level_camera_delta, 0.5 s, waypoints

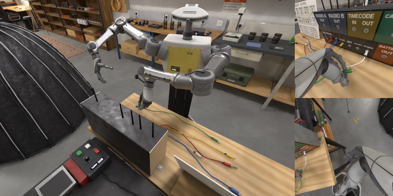R -322 555 950, 81 47 -35, -57 77 -30, 104, tips 9 -10 133, 25 112 135, 7 113 135, -11 113 131. L -69 649 682, -44 90 3, -21 -14 97, 0, tips 18 -39 122, 24 -59 123, 7 -48 68, -11 -47 60. Base. Camera 1576, -2 64 77, 100 3 0

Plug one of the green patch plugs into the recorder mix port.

R500500500t500500500i500500500m500500500r500500500 L504493436506456500501t503484493i498512493m500500499r500500500
